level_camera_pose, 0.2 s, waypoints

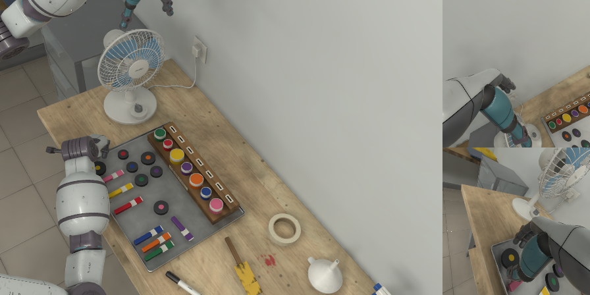R -284 1319 902, 0 100 -1, 24 1 97, 60, tips 21 18 153, 34 98 155, 9 98 154. L -116 790 1045, 0 100 0, -80 0 -60, 119, tips 21 14 152, 30 -130 154, 6 -130 154. Base. Camera 1371, 9 79 60, 99 -12 0
R429830476500600499524501597060t500500500i500500500m500500500 L471697511500600500420500440119t500500500i500500500m500500500 B500500500

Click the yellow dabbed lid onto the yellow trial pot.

R429831476500600499524501597060
